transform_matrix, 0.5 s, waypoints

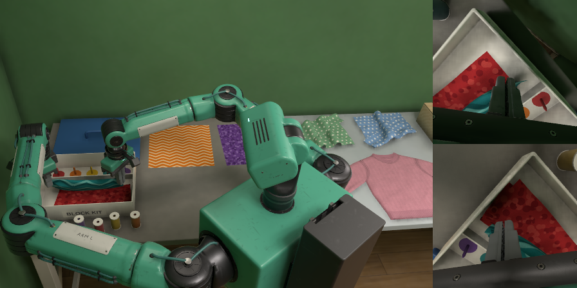R 615 120 85, 0 0 -100, -32 95 0, 2. L 749 316 88, 1 -1 -100, 100 3 1, 2. Base. Camera -326 565 1136, 55 -52 -66, -65 -76 5
right matrix: -0.946 -0.324 0.003 0.615 -0.324 0.946 -0.002 0.120 -0.002 -0.003 -1.000 0.085; gripper: 0.002
left matrix: -0.031 0.999 0.009 0.749 0.999 0.031 -0.005 0.316 -0.006 0.009 -1.000 0.088; gripper: 0.002
base: 0.000 0.000 0.000

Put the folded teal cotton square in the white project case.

right matrix: -0.960 -0.281 0.004 0.595 -0.281 0.960 0.002 0.133 -0.004 0.001 -1.000 0.058; gripper: 0.003
left matrix: -0.075 0.997 0.008 0.729 0.997 0.075 -0.006 0.329 -0.006 0.007 -1.000 0.061; gripper: 0.004
